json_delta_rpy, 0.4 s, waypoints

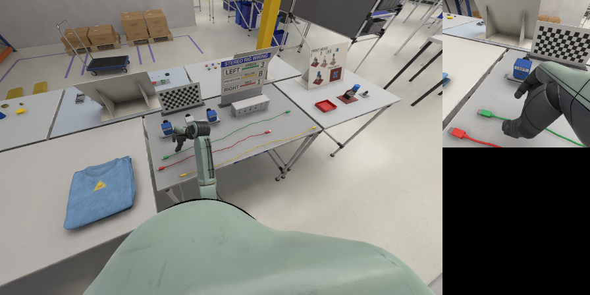R 652 41 94, -2 48 -88, 100 3 0, 34, tips 20 18 149, 20 91 150, 7 52 90, -14 48 80. Base. Head -20 54. Camera 99 -25 748, 55 -20 -81, -35 -94 0

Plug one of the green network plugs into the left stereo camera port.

{"arm": {"position": {"x": -10.7, "y": 16.2, "z": -28.0}, "rotation": {"roll": 5.9, "pitch": 0.1, "yaw": 0.4}, "grip": 0.16, "thumb": {"thumb_x": -0.1, "thumb_y": 12.2, "thumb_z": -1.0}, "index": {"index_x": 0.6, "index_y": -12.9, "index_z": -1.5}, "middle": {"middle_x": 0.0, "middle_y": 0.0, "middle_z": -1.0}, "ring": {"ring_x": 0.0, "ring_y": 0.0, "ring_z": -1.1}}}
